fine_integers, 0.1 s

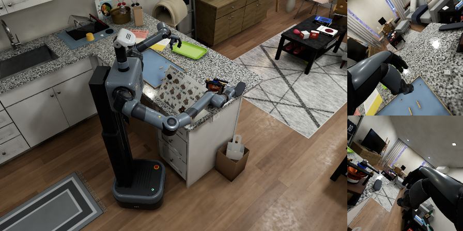R 712 106 283, 30 49 -82, 43 70 57, 40, tips 17 18 124, 26 75 125, 6 75 125, -13 40 66. L 295 648 309, 0 0 -100, -79 -62 0, 49, tips 17 -14 124, 27 -80 125, 6 -80 125, -13 -41 67. Base. Camera 496 -1287 1494, -8 69 -71, 100 10 -2
71191,10580,28313,7741,27397,8618,4003,1707,1849,12395,2611,7519,12473,560,7486,12472,-1313,4048,6629,29490,64774,30910,28238,-13728,91,4915,1659,-1404,12356,2652,-7955,12490,560,-7984,12493,-1314,-4065,6685,0,0,0

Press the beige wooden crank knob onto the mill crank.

71199,10578,28367,7735,27393,8621,4056,1709,1816,12421,2583,7527,12470,560,7489,12521,-1340,4107,6566,25205,67737,29589,28727,-12746,-38,4880,1671,-1361,12356,2661,-7902,12489,560,-7909,12486,-1313,-4029,6644,0,1,-4
